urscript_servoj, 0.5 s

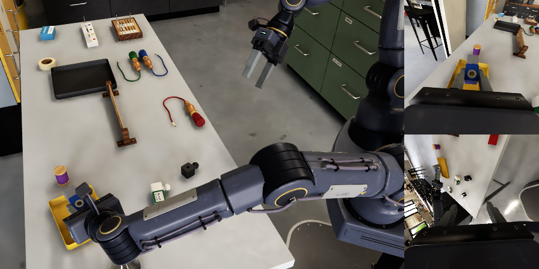R joints -30 13 -7 106 27 42 31, 432 24 213, 23 68 -70, -37 -60 -71, 70. L joints 32 57 -4 43 60 56 81, 725 455 67, 78 -46 -42, -51 -86 1, 30. Torso joints 451. Camera 286 889 764, 24 -72 -66, -95 -33 1
servoj([-0.5238, 0.2257, -0.1211, 1.8516, 0.4722, 0.7245, 0.5478]) # right
rq_move(93) # right
servoj([0.5664, 0.9891, -0.0758, 0.7559, 1.0396, 0.9783, 1.4120]) # left
rq_move(186) # left
set_torso([0.451])

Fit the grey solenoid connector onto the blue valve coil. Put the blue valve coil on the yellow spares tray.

servoj([0.5810, 1.0269, -0.0625, 0.7530, 1.0507, 0.9635, 1.3744]) # left
rq_move(191) # left
